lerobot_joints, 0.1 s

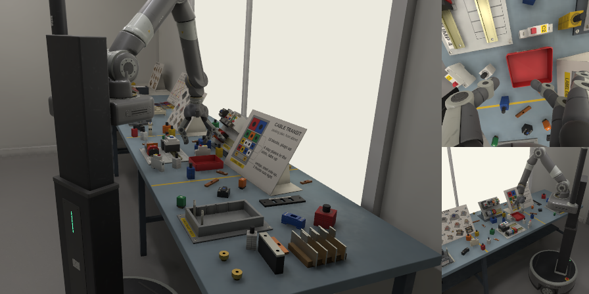R joints 2 37 3 125 -11 20 43, 482 3 134, 1 0 -100, 74 -68 0, 65, tips 0 -45 176, 30 119 162, 0 43 178, -30 124 157. Torso joints 922. Base. Camera -770 -1126 608, 75 59 -29, 62 -78 3
{"j1.pos": 2.2, "j2.pos": 36.9, "j3.pos": 2.8, "j4.pos": 125.5, "j5.pos": -10.6, "j6.pos": 20.0, "j7.pos": 42.8, "grip.pos": 42, "thumb_x.pos": 0.0, "thumb_y.pos": -45.4, "thumb_z.pos": 176.0, "index_x.pos": 30.3, "index_y.pos": 119.1, "index_z.pos": 161.9, "middle_x.pos": 0.0, "middle_y.pos": 42.6, "middle_z.pos": 178.0, "ring_x.pos": -30.3, "ring_y.pos": 124.4, "ring_z.pos": 157.3, "t1.pos": 921.7, "forward.pos": 0.0, "left.pos": 0.0, "turn_left.pos": 0.0}

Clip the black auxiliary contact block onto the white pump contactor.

{"j1.pos": 10.2, "j2.pos": 36.3, "j3.pos": 2.5, "j4.pos": 127.2, "j5.pos": -10.1, "j6.pos": 19.0, "j7.pos": 38.7, "grip.pos": 43, "thumb_x.pos": 0.0, "thumb_y.pos": -45.7, "thumb_z.pos": 176.3, "index_x.pos": 30.3, "index_y.pos": 122.2, "index_z.pos": 158.8, "middle_x.pos": 0.0, "middle_y.pos": 43.1, "middle_z.pos": 178.1, "ring_x.pos": -30.3, "ring_y.pos": 125.1, "ring_z.pos": 156.9, "t1.pos": 921.7, "forward.pos": 0.1, "left.pos": 0.0, "turn_left.pos": 0.0}
